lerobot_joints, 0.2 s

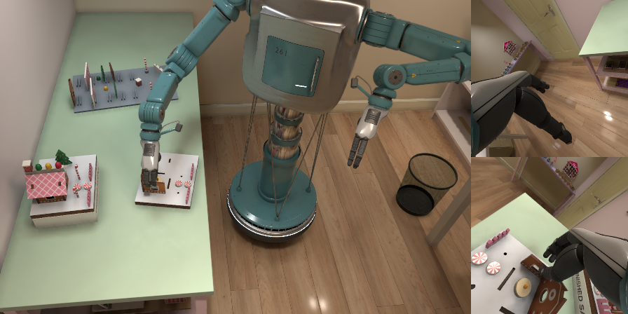R joints 42 29 -30 67 43 -54 -7, 608 -285 90, 3 0 -100, 95 31 3, 21, tips 15 29 124, 22 65 126, 4 65 125. L joints 118 78 -113 137 60 -68 65, 412 294 313, 0 0 -100, -100 0 0, 96, tips 15 12 123, 21 -106 124, 4 -106 125. Torso joints 377. Base. Camera 1337 255 1162, -64 -23 -73, -39 92 6
{"right_j1.pos": 41.6, "right_j2.pos": 28.8, "right_j3.pos": -29.7, "right_j4.pos": 66.9, "right_j5.pos": 43.4, "right_j6.pos": -53.6, "right_j7.pos": -7.5, "right_grip.pos": 22, "right_thumb_x.pos": 14.9, "right_thumb_y.pos": 28.8, "right_thumb_z.pos": 124.2, "right_index_x.pos": 21.6, "right_index_y.pos": 65.1, "right_index_z.pos": 125.5, "right_middle_x.pos": 4.0, "right_middle_y.pos": 64.8, "right_middle_z.pos": 124.8, "left_j1.pos": 118.5, "left_j2.pos": 77.6, "left_j3.pos": -113.4, "left_j4.pos": 136.6, "left_j5.pos": 60.3, "left_j6.pos": -68.3, "left_j7.pos": 65.4, "left_grip.pos": 100, "left_thumb_x.pos": 15.1, "left_thumb_y.pos": 12.0, "left_thumb_z.pos": 123.1, "left_index_x.pos": 21.2, "left_index_y.pos": -105.7, "left_index_z.pos": 124.2, "left_middle_x.pos": 4.1, "left_middle_y.pos": -106.2, "left_middle_z.pos": 125.3, "t1.pos": 377.2, "forward.pos": 0.0, "left.pos": 0.0, "turn_left.pos": 0.0}

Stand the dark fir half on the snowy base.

{"right_j1.pos": 41.2, "right_j2.pos": 31.9, "right_j3.pos": -28.2, "right_j4.pos": 74.1, "right_j5.pos": 43.6, "right_j6.pos": -58.8, "right_j7.pos": -3.5, "right_grip.pos": 22, "right_thumb_x.pos": 14.9, "right_thumb_y.pos": 28.5, "right_thumb_z.pos": 124.2, "right_index_x.pos": 21.6, "right_index_y.pos": 65.8, "right_index_z.pos": 125.2, "right_middle_x.pos": 4.1, "right_middle_y.pos": 64.7, "right_middle_z.pos": 124.8, "left_j1.pos": 118.5, "left_j2.pos": 77.6, "left_j3.pos": -113.4, "left_j4.pos": 136.6, "left_j5.pos": 60.3, "left_j6.pos": -68.3, "left_j7.pos": 65.4, "left_grip.pos": 100, "left_thumb_x.pos": 15.1, "left_thumb_y.pos": 12.0, "left_thumb_z.pos": 123.1, "left_index_x.pos": 21.2, "left_index_y.pos": -105.7, "left_index_z.pos": 124.2, "left_middle_x.pos": 4.1, "left_middle_y.pos": -106.2, "left_middle_z.pos": 125.3, "t1.pos": 377.3, "forward.pos": 0.1, "left.pos": -0.1, "turn_left.pos": 0.0}
